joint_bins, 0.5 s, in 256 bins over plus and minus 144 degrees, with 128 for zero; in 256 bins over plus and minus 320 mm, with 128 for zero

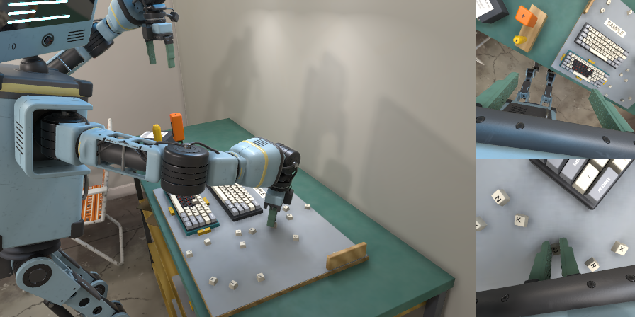R joints 91 68 -89 72 97 -80 -120, 461 -530 896, -9 14 -99, 85 53 0, 15. L joints 136 -7 -73 57 -71 115 -107, 426 -70 1316, 0 0 -100, 0 -100 0, 110. Torso joints 478. Base. Camera -163 -1145 1516, 58 70 -43, 75 -66 -5

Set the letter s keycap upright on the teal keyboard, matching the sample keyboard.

128 129 128 132 128 128 135 23 128 128 128 128 128 128 128 255 128 128 128 128
